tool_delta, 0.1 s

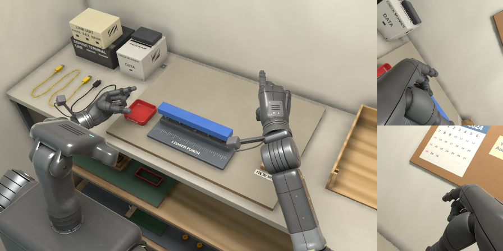R 148 713 745, -4 58 81, 8 -81 58, 72, tips 15 -12 123, 15 105 124, 6 44 75, -10 40 66, -21 39 60. L -226 833 877, 99 -12 -1, -2 -13 -99, 71, tips 15 12 123, 15 -104 124, 6 -44 75, -10 -40 66, -21 -39 60. Base. Camera 1876, -4 74 67, 100 6 0

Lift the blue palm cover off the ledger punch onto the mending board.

R521473512525524531500t500500500i500500500m500500500r500500500l501500500 L500500500t500500500i501498500m500500500r500500500l501500500 B500500500
